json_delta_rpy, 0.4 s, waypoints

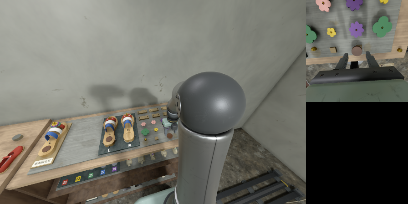R 391 -79 64, 0 0 -100, 2 -100 0, 55. Base. Camera 17 129 624, 77 -19 -60, -24 -97 0

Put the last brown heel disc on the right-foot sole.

{"arm": {"position": {"x": 0.2, "y": 0.0, "z": -27.3}}, "base": {"forward": 0.1, "left": 0.0, "turn_left": 0.0}}
